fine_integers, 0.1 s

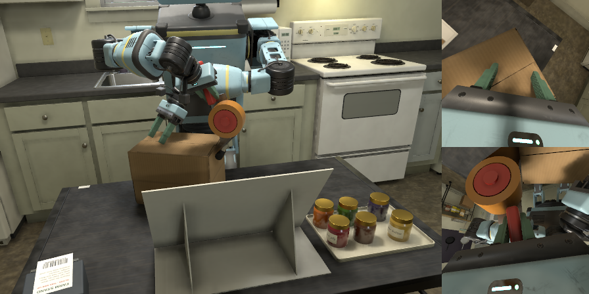R 467 12 1102, -59 43 -68, -30 -90 -31, 22. L 414 -173 959, 33 -54 -77, -85 -53 0, 70. Base. Camera 1488 -23 1362, -92 5 -39, 7 100 -3
46727,1153,110164,-25471,2531,9536,2193,41379,-17271,95882,23467,-13069,8370,7008,0,0,0

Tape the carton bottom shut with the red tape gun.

46696,821,111970,-25688,2671,9732,0,41412,-17151,95098,23673,-13067,8190,7000,1,1,0
